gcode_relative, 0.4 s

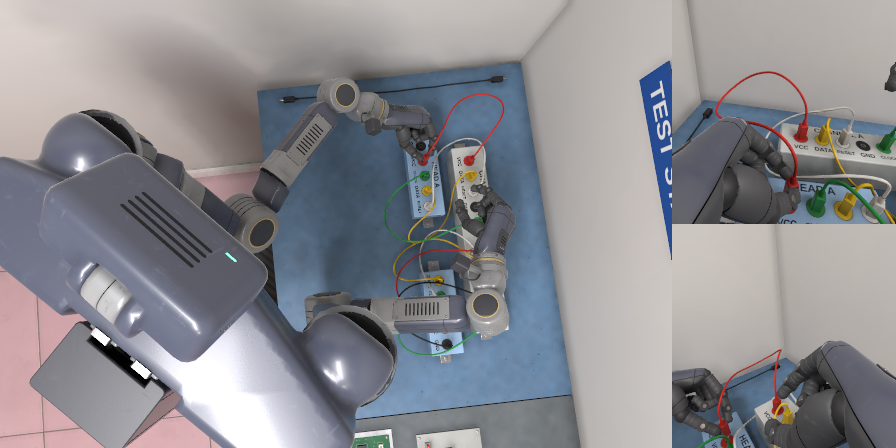R 435 -247 994, 30 67 -68, 95 -15 28, 12, tips 15 28 124, 15 66 126, 6 44 74, -10 40 66, -21 39 59. L 481 -126 898, -24 -68 -69, -90 43 -12, 1, tips 15 -35 124, 16 -58 125, 6 -44 65, -10 -43 58, -22 -41 53. Base. Camera 148 -143 2012, 9 7 -99, 61 -79 0

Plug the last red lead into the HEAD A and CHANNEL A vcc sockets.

T1 G91 G1 X0.2 Y-0.3 Z-0.2 A0.0 B0.0 C0.0 S12.3
T2 G91 G1 X-0.7 Y-0.1 Z-6.9 A0.4 B-0.3 C0.0 S0.0
T2 M100 (thumb) 0.5 -1.4 -0.2
T2 M100 (index) 0.2 1.0 -0.3
T2 M100 (middle) 0.1 -1.0 -1.2
